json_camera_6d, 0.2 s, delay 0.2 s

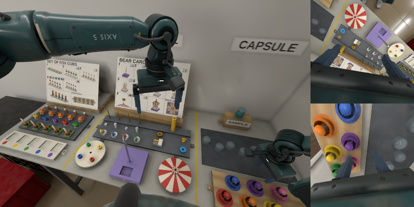R 429 273 511, 16 76 63, -4 -64 77, 52. L 10 10 404, 0 77 64, -98 11 -13, 110. Base. Head -10 40. Camera 628, 0 -77 -64
{"right": {"position": [0.429, 0.273, 0.511], "rotation": [-0.987, 0.145, 0.072, -0.037, -0.636, 0.771], "gripper": 0.052}, "left": {"position": [0.010, 0.010, 0.404], "rotation": [0.173, 0.634, -0.754, -0.985, 0.111, -0.133], "gripper": 0.110}, "base": [0.000, 0.000, 0.000], "head": [-0.174, 0.698]}

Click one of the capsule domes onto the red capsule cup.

{"right": {"position": [0.370, 0.225, 0.579], "rotation": [-0.995, 0.089, 0.038, -0.027, -0.639, 0.769], "gripper": 0.057}, "left": {"position": [0.009, 0.010, 0.404], "rotation": [0.174, 0.633, -0.754, -0.985, 0.112, -0.133], "gripper": 0.110}, "base": [0.000, 0.000, 0.000], "head": [-0.176, 0.698]}
